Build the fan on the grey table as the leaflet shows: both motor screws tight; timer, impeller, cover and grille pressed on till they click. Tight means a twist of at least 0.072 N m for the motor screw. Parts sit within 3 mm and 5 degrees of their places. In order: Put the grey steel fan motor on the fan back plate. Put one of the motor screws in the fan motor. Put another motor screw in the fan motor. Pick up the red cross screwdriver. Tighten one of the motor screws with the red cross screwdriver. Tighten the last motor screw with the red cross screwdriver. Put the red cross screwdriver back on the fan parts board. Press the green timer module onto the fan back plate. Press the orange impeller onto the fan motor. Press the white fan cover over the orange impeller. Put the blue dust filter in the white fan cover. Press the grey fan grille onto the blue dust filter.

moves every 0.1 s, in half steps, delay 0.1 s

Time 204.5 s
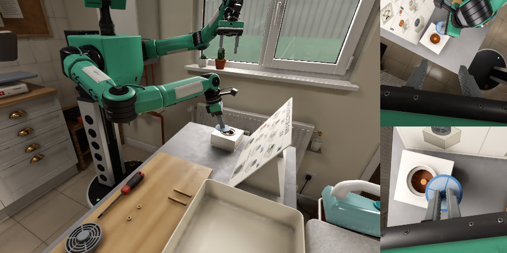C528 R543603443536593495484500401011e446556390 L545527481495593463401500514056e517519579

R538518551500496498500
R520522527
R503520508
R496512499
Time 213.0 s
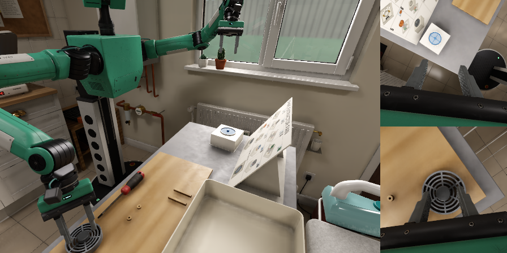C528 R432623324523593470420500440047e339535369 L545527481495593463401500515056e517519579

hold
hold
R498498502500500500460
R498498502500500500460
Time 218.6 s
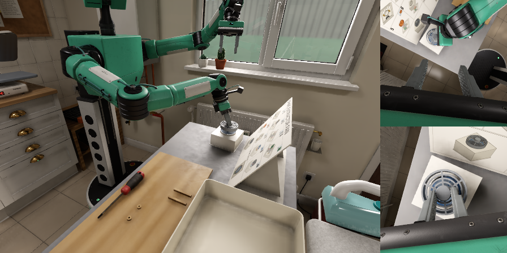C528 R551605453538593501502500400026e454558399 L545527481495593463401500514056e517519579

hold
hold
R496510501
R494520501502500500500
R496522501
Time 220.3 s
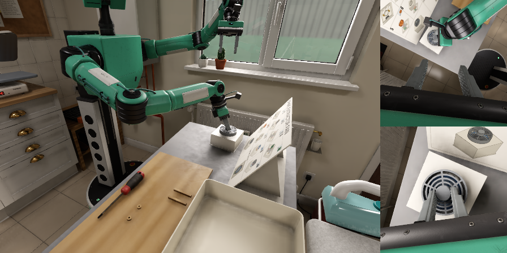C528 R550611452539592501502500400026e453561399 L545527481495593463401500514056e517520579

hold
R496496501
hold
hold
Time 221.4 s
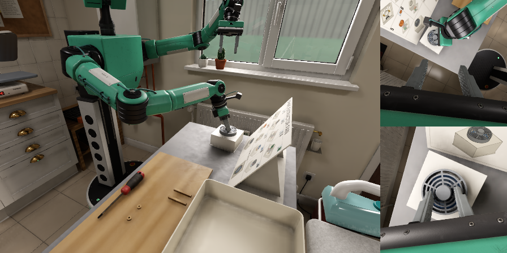C528 R550611452538592501502500400038e453561399 L545527481495593463401500515056e517519579

R498486502
R498468502
R494442501
R486424500500500500510
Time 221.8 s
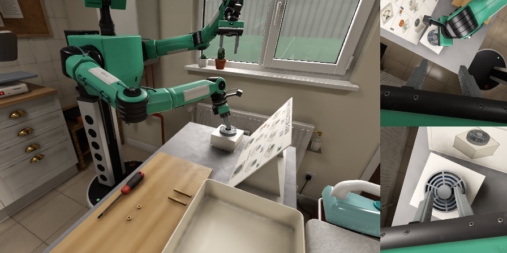C528 R550605452538592501502501400038e453558398 L545527481495593463401500515056e517519579

R464420499
R441424498500500500515
R423438499
R415452498500498500508
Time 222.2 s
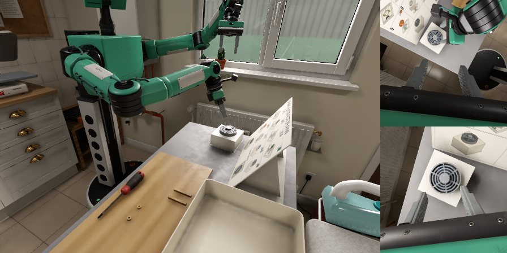C528 R541590452539592501502501400059e450552393 L545527481495593463401500515056e517519579

R421464497
R433472499500500502503
R454480501
R472488500
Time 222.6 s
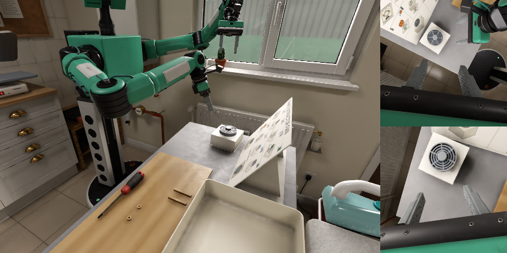C528 R525583452539592502502501400070e443549385 L545527481495593463401500515056e517519579

R484494500
hold
hold
R498498502
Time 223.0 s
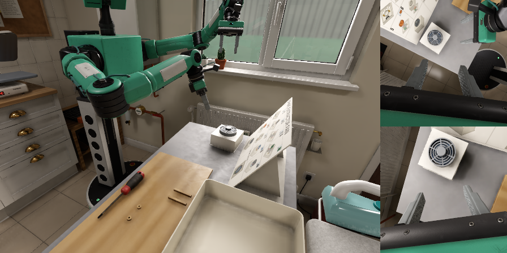C528 R522582452538592502502501400070e441549384 L545527481495593463401500515056e517519579

hold
hold
R498498502
hold
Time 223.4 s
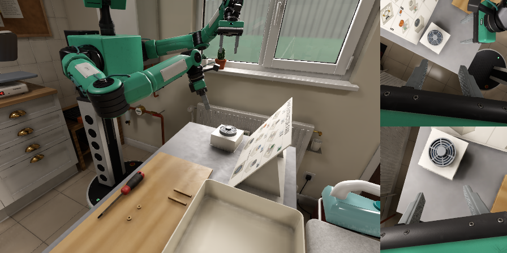C528 R522582452538592502502501400070e441549384 L545527481495593463401500515056e517519579

R498498502
hold
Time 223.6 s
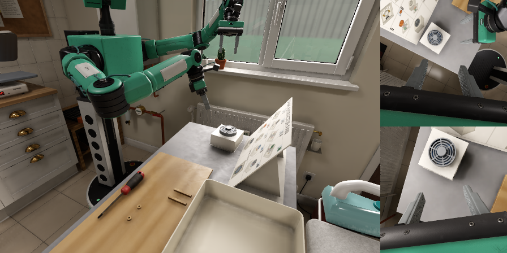C528 R523582452538592502502501400070e441549384 L545527481495593463401500515056e517519579

R498498502
hold
hold
hold
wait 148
done
